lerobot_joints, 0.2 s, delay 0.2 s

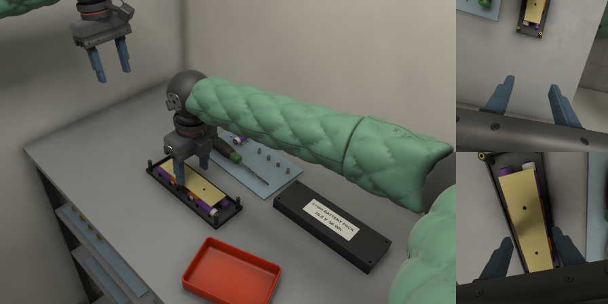R joints 71 30 -90 87 74 -80 4, 834 -88 62, 0 0 -100, 81 -59 -1, 59. L joints 76 26 -76 70 87 -91 -84, 945 108 228, -11 -17 -98, -81 59 -1, 52. Torso joints 844. Base. Camera 208 -237 698, 74 8 -67, 14 -99 4
{"right_j1.pos": 71.1, "right_j2.pos": 30.4, "right_j3.pos": -89.6, "right_j4.pos": 86.7, "right_j5.pos": 73.8, "right_j6.pos": -79.7, "right_j7.pos": 3.9, "right_grip.pos": 54, "left_j1.pos": 76.3, "left_j2.pos": 26.3, "left_j3.pos": -75.6, "left_j4.pos": 70.3, "left_j5.pos": 86.6, "left_j6.pos": -91.3, "left_j7.pos": -83.5, "left_grip.pos": 48, "t1.pos": 843.5, "forward.pos": 0.0, "left.pos": 0.0, "turn_left.pos": 0.0}

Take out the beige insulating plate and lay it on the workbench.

{"right_j1.pos": 70.0, "right_j2.pos": 29.9, "right_j3.pos": -89.8, "right_j4.pos": 85.8, "right_j5.pos": 72.9, "right_j6.pos": -78.6, "right_j7.pos": 3.6, "right_grip.pos": 54, "left_j1.pos": 76.3, "left_j2.pos": 26.3, "left_j3.pos": -75.6, "left_j4.pos": 70.4, "left_j5.pos": 86.6, "left_j6.pos": -91.3, "left_j7.pos": -83.5, "left_grip.pos": 48, "t1.pos": 843.6, "forward.pos": 0.0, "left.pos": 0.0, "turn_left.pos": 0.0}
